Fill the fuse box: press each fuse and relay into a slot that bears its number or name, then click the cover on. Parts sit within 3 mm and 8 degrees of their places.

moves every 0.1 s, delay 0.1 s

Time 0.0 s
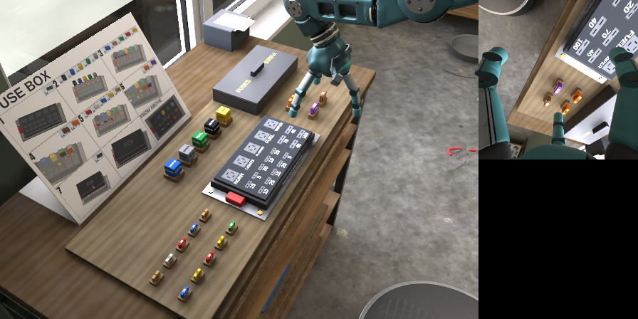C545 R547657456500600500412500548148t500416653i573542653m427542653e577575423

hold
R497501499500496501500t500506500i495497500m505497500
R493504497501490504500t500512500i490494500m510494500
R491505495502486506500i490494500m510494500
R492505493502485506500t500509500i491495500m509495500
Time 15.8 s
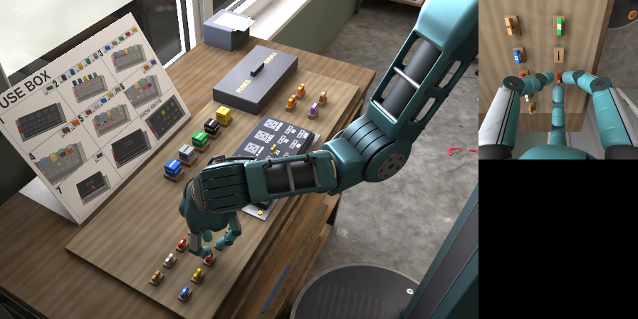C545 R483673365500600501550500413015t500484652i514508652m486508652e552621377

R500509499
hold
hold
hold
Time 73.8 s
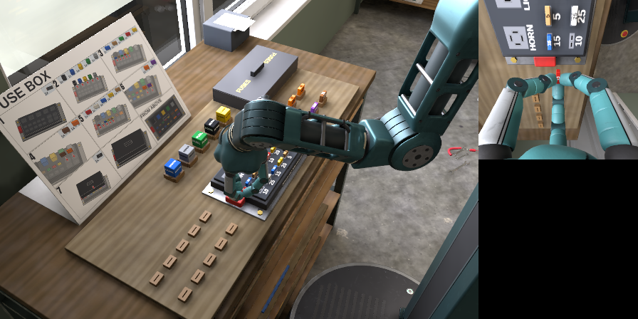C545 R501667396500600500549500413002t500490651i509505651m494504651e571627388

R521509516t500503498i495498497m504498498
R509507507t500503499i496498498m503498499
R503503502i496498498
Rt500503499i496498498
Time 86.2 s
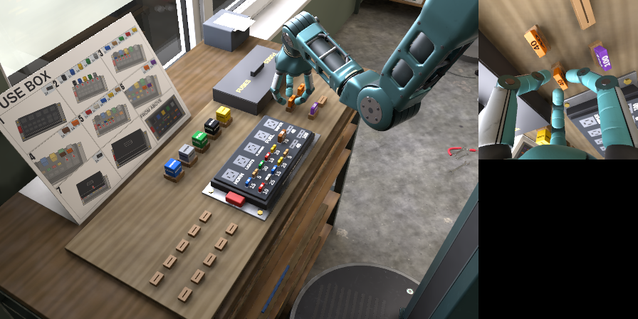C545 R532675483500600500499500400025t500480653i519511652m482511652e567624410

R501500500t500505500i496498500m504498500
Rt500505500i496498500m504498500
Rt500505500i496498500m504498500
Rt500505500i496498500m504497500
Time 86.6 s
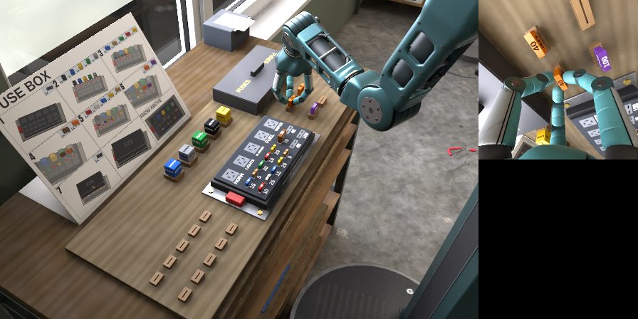C545 R532675483500600500499500400015t500486653i515508652m486508653e568624410

Rt500500499i500500499m505497500
Ri500500499
Rt500499499m506497499
Rt500501500m502499499
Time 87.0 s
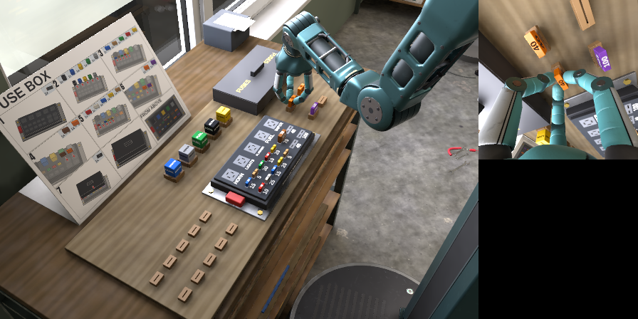C545 R532675483500600500499500400012t500486652i515509653m489506653e568624410

Rt500510496i487493494m512493492
Rt500518490i477486485m522487483
Rt500523486i470483478m529483476
R500498500t500519488m526485478
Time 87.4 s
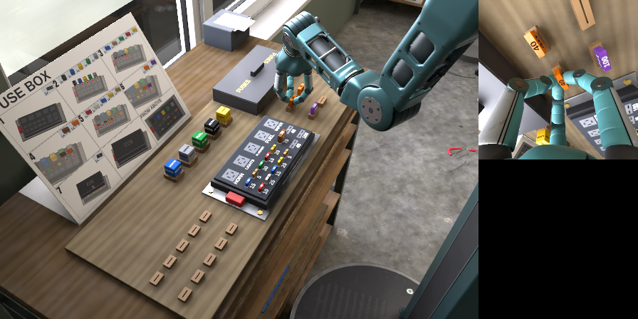C545 R532675484500600500499500400004t500493649i514508652m494504651e568624410

R500491499t500517489
R500484497
R498480487
R495479475499500499500
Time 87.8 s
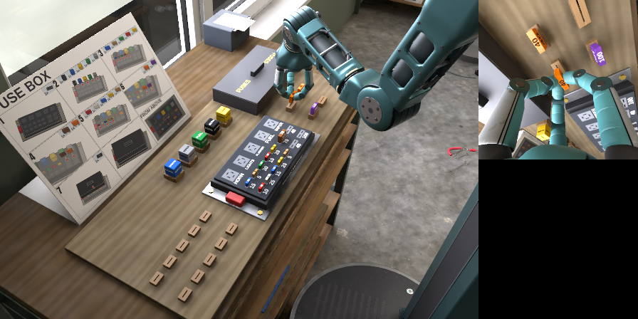C545 R532671483500600500499500400003t500493649i514508652m494503650e567624410

R492482462498501498500
R491488453497501497500
R491494450497501497500
R492499453496501497500
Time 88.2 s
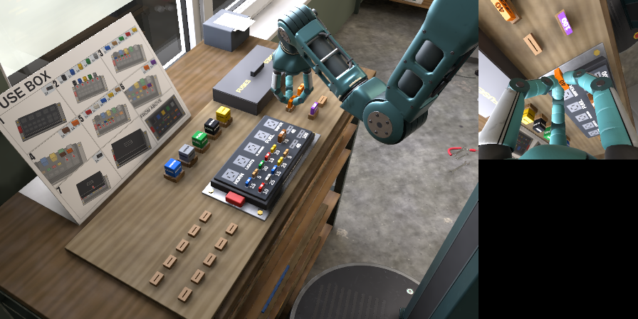C545 R529664463503600497498497400003t500493649i514508652m494503650e570626401

R494506465
R496510480498501499500
R498508491498501499500
hold
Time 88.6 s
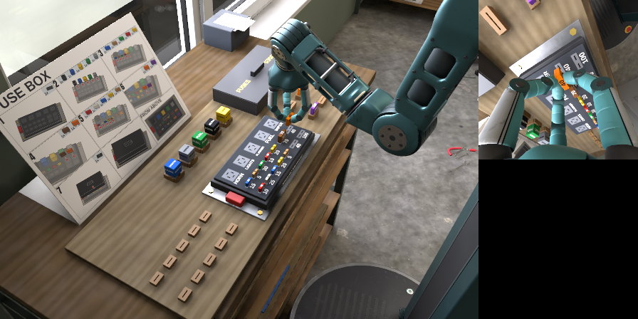C545 R527667453505600495497495400003t500493649i514508652m494503650e572627397

hold
hold
R500503500
R500507500500500501500
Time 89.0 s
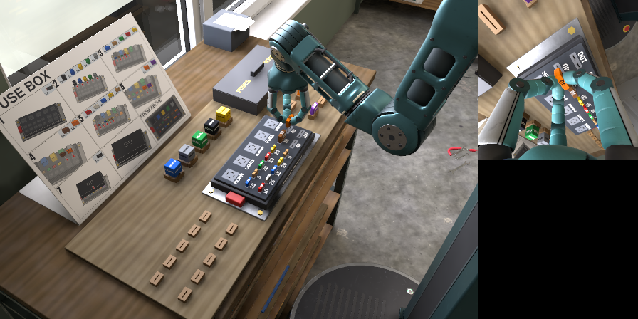C545 R527667453505600494496494400003t500493649i514508652m494503650e572627397

R500508500
R500507500
R500508500
R500510500
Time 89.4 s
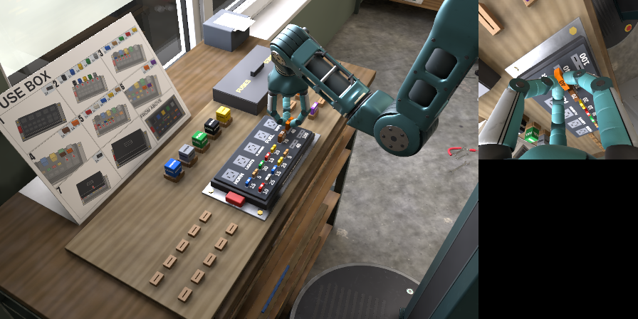C545 R527670453505600494496494400003t500494649i514508652m494503650e572627397

R500510500
R500511499
hold
hold
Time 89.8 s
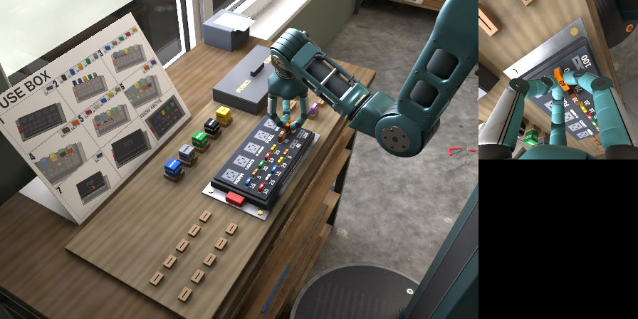C545 R527672453504600494496494400002t500494649i514508651m494503650e572627397

R500506500
hold
Ri471483480m524486480
R500503500t500509493i478487486m516491487
R500501500t500495500i493496496m500500498
R500500500t500486503i503502501m488507502
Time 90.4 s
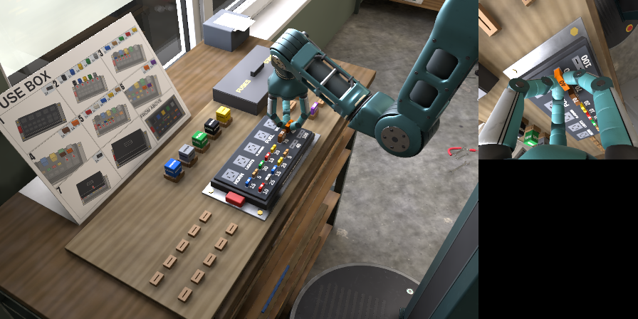C545 R527671453505600494496494400004t500492649i514508651m494504650e573627397

R500499500t500485504i505503501m486508503
R500492500t500485504i505503501m485508503
R501485503t500495502m493504502
R504481516501499500500t500499500i501501500m499501500
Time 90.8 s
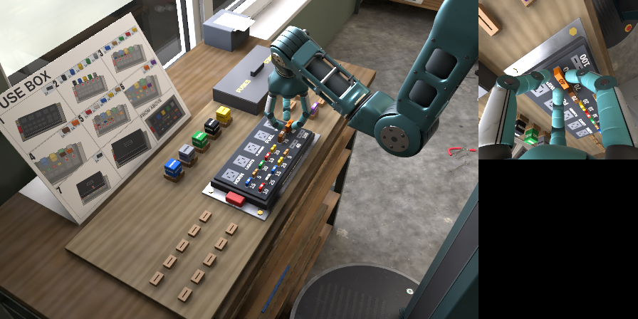C545 R527669453505600494496494400028t500477653i519511652m481511652e573627397

R508483530501499501500t500502499
R512487542502499501500
R515492549502499501500t500501500
R516496552502499502500
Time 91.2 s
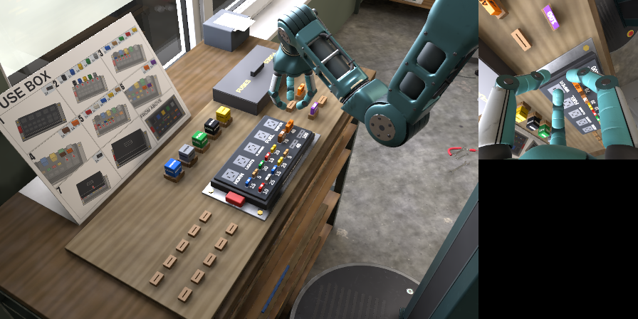C545 R531663466504600496498496400028t500478652i520511652m481511652e569626402

R515500551502499502500
R515507550503500501500
R514513547503500501500
R511521536503499501500
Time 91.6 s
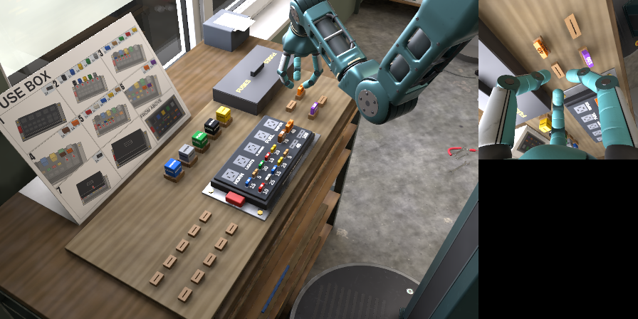C545 R537664488501600498499498400028t500478653i520511652m481511652e567623414

R507527522502499501500
R503525509502500501500
R500518502
R499509499
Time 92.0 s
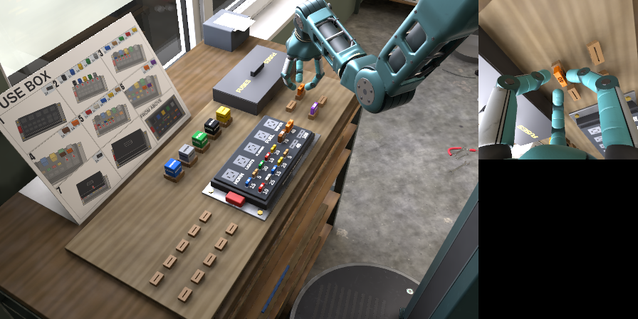C545 R540675497500600500499500400028t500478653i520511652m481511652e567621419

hold
hold
hold
Rt500505500i496498500m504498500
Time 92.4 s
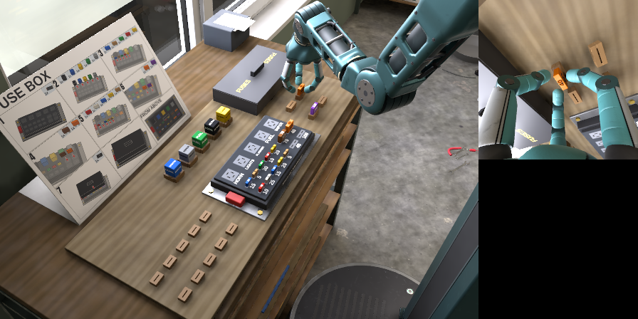C545 R540675497500600500499500400028t500478653i520511652m481511652e567621419

hold
Rt500505500i496498500m504498500
Rt500505500i496498500m504498500
Rt500505500i496498500m504498500
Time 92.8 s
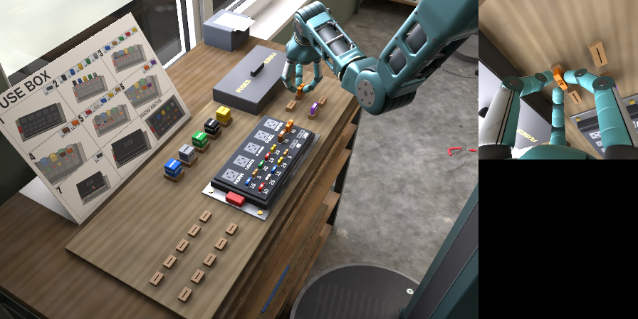C545 R540675496500600500499500400018t500484653i516509652m484509652e567621419

Rt500505500i496498500m504498500
Rt500505500i499500500m504498500
Rt500500499m505497500
Rt500499499
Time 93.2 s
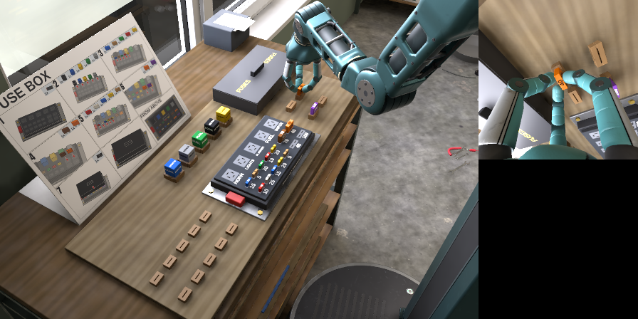C545 R540675496500600500499500400012t500488653i515509653m488507653e567621419

Rm505497499
Rm506497499
Rm504498499
Rt500508496i487493493m512493492
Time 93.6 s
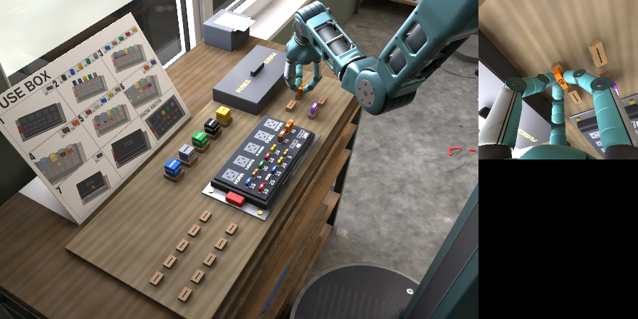C545 R540675496500600500499500400011t500487652i515509653m491505654e567621419

Rt500517491i476486485m522487483
Rt500523486i469482477m529483475
Rt500519488
R500496500t500517489
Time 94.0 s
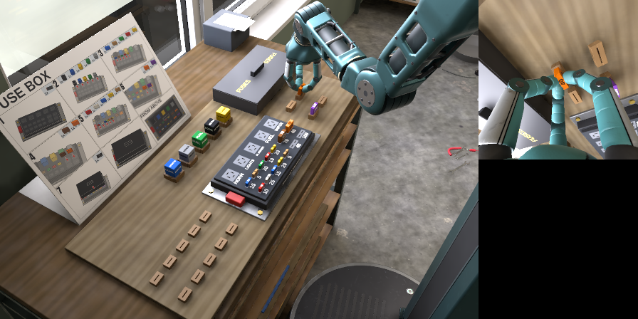C545 R540675496500600500499500400003t500493649i514508652m494503651e567621419

R501487500
R499482493
R496482480
R493485465
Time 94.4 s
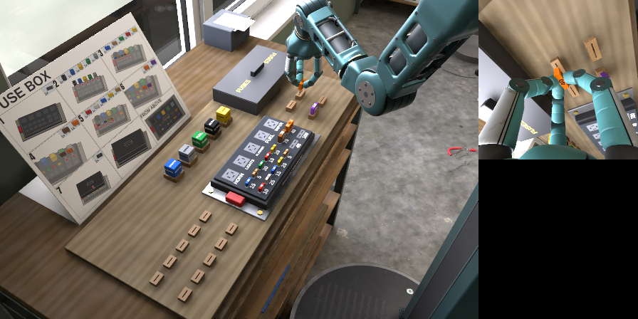C545 R539670494500600500499500400003t500493649i514508652m494503651e567621418

R490487453498500499500
R489490447497500498500
R489493445497501498500
R489496446497501498500
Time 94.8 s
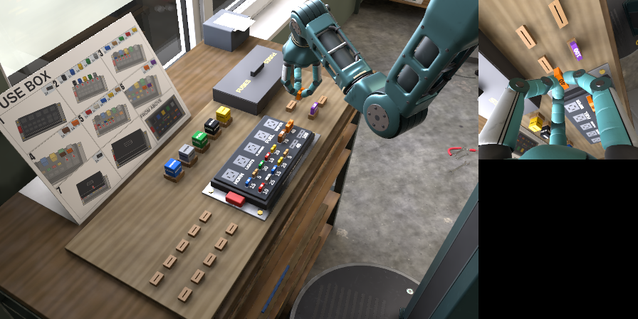C545 R535665472502600499499499400003t500493649i514508652m494503651e571626404

R489497446497501498500
R489499446497501498500
R489502446497501498500
R491506454497501498500
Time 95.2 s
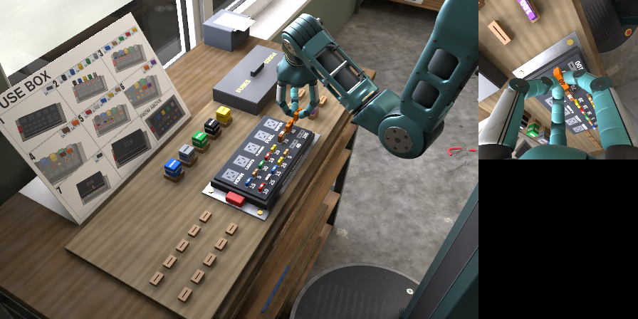C545 R530664449504600496497496400003t500493649i514508652m494503651e576627394

R493509469
R496509483
hold
hold
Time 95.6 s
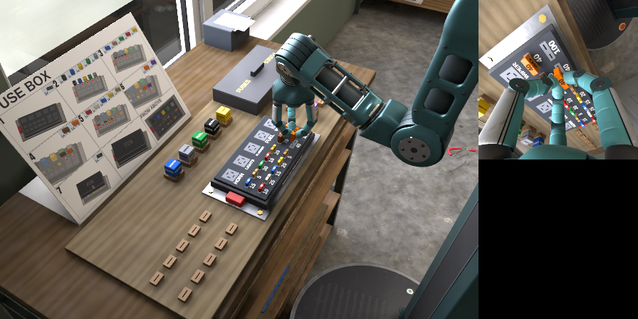C545 R529667440505600494497494400003t500493649i514508652m494503651e578627391

R500500500499500500500
hold
R499501499
R499501499501500500500
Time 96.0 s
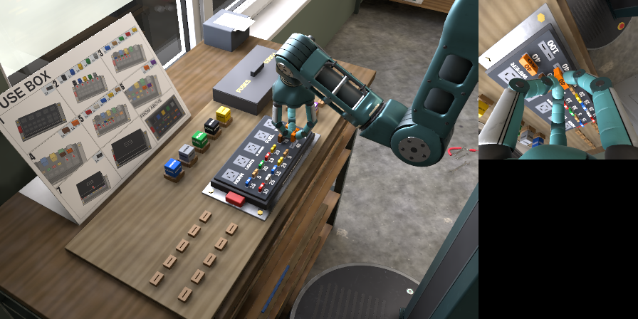C545 R529667440505600493497494400003t500493649i514508652m494503651e578627391

R499503499
R500505499
R500506500
R500506500500500501500
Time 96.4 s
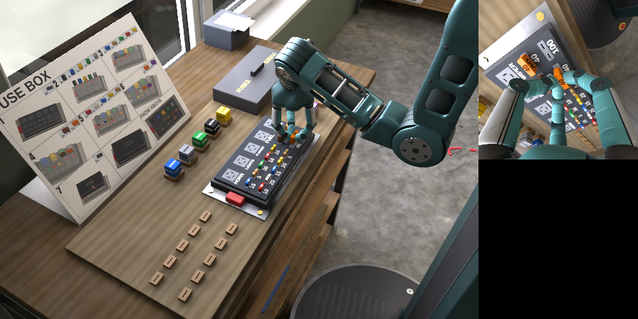C545 R528668439505600494497495400003t500493649i514508652m494503651e579627391

R500507500
R500509500
R500509500
R500511500
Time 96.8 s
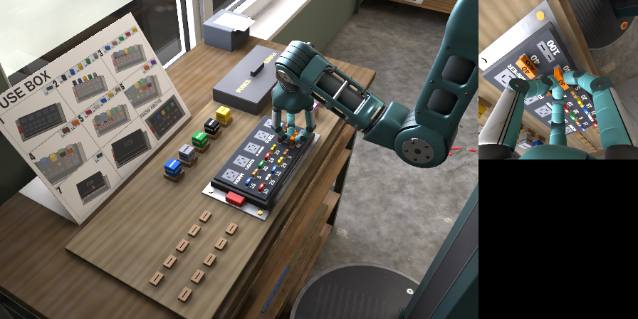C545 R528670439504600495497495400002t500494649i514508652m495503651e579627391

R500511500
hold
Rm526485478
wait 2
R500504500t500514491i473484481m523487481
R500501500t500502497i484491491m509495492
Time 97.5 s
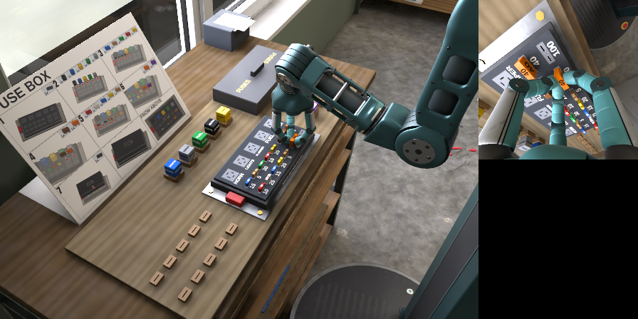C545 R528671439505600495497495400003t500494649i514508652m494503651e579627391

R500500500t500489502i499500499m493504500
R500499500t500485503i505503500m487508501
R501492503t500484504m485508502
R504485509t500491503i505503501m488507503
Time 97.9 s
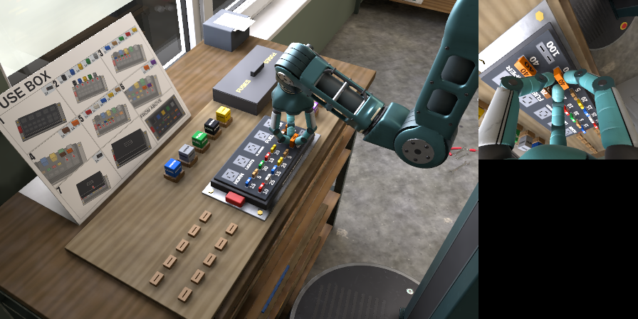C545 R529670440505600494497494400022t500480652i517510652m484509651e579627391

R511482524501500501500t500498501i502501500m496502501
R519484538502499501500
R524489546502499501500i499500500
R525494549502499501500m501499500
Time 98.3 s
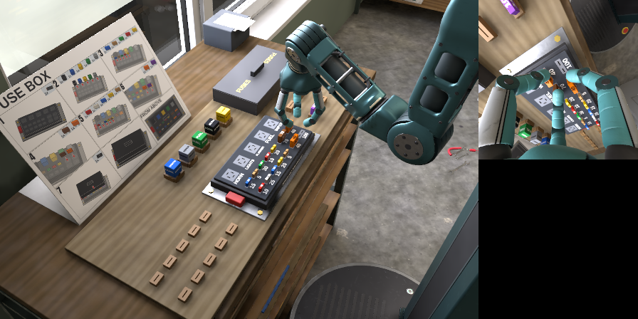C545 R536664454503600496498496400028t500478653i519511652m480511652e577627394

R524502549502499501500
R523510546503499502500
R518520535
R511527522502499501500
